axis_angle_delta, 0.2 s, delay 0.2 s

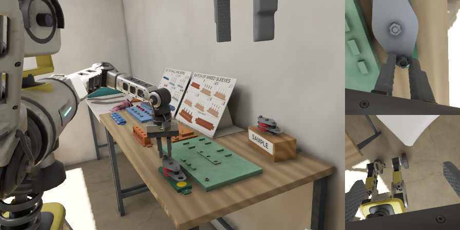R 398 -243 1310, 0 0 -100, 0 -100 0, 110. L 347 305 912, 0 1 -100, -98 20 1, 20. Base. Camera 246 -583 1308, 15 95 -27, 98 -18 -9

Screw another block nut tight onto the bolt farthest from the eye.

right position: 0.0 0.0 0.0
left position: 0.0 0.0 0.0; rotation: 0.00 0.00 1.00 23.9; gripper: 0.0
base: 0.0 0.0 0.0
